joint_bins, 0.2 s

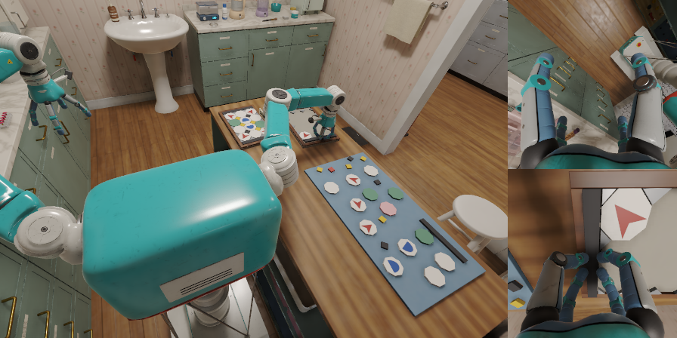R joints 89 39 114 73 86 85 137, 350 -700 38, -1 1 -100, 64 -77 -1, 21, tips 0 -17 122, 18 0 122, 0 18 123, -18 0 123. L joints 119 66 -92 83 -61 98 -50, 499 282 273, 0 0 -100, 0 -100 0, 126, tips 0 73 123, 73 0 123, 0 -73 123, -73 0 123. Torso joints 337. Base. Camera -327 10 768, 60 -32 -74, -41 -91 6

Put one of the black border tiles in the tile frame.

127 128 129 128 129 127 128 14 128 128 128 128 128 128 128 128 128 128 128 128 128 128 128 128 128 128 128 255 128 128 128 128 128 128 128 128 128 128 128 128 128 128 128 128
